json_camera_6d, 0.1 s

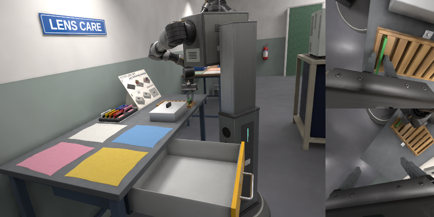R 252 -351 1712, 11 95 28, -85 23 -47, 110. L 208 -65 1604, 11 96 27, -91 -2 40, 22. Base. Camera 1288, -10 -96 -28
{"right": {"position": [0.252, -0.351, 1.712], "rotation": [0.516, 0.187, -0.836, -0.850, 0.232, -0.473], "gripper": 0.110}, "left": {"position": [0.208, -0.065, 1.604], "rotation": [-0.391, 0.294, -0.872, -0.914, -0.016, 0.404], "gripper": 0.022}, "base": [0.000, 0.000, 0.000]}

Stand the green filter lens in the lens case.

{"right": {"position": [0.252, -0.351, 1.712], "rotation": [0.516, 0.187, -0.836, -0.850, 0.232, -0.473], "gripper": 0.110}, "left": {"position": [0.208, -0.065, 1.603], "rotation": [-0.391, 0.294, -0.872, -0.914, -0.016, 0.404], "gripper": 0.000}, "base": [0.000, 0.000, 0.000]}
